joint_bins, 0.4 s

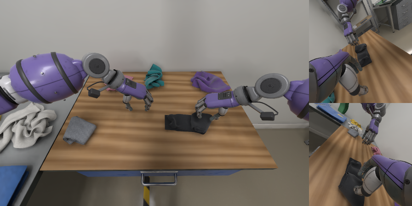R joints 101 71 -93 109 110 -42 -49, 446 -211 884, 3 7 -100, 32 94 7, 32, tips 15 23 124, 21 70 125, 4 71 126, -12 71 122. L joints 96 45 -79 102 97 -58 -36, 471 65 907, 0 -1 -100, -7 100 -1, 48, tips 15 -15 124, 21 -79 126, 4 -79 125, -13 -79 122. Torso joints 425. Base. Head 0 50. Camera 166 0 1302, 64 0 -77, 0 -100 0

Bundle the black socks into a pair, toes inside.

112 146 137 123 165 138 90 86 128 128 128 128 128 128 128 128 128 128 128 128 128 128 128 128 128 128 128 129 128 128 128 128 128 128 128 128 128 128 128 128 128 128 128 128 128 128
